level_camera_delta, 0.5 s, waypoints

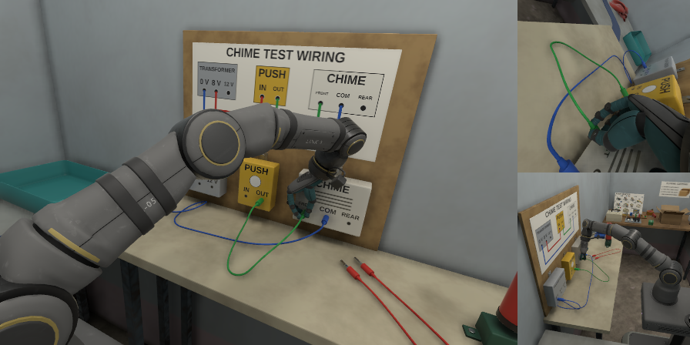R 137 295 580, 26 96 11, -91 21 37, 5, tips 19 31 104, 26 47 105, 3 49 105. Base. Camera 1243, 3 33 94, 100 -9 0

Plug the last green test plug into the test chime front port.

R500501497500501500524t493487500i492513500m500511500 B500500500
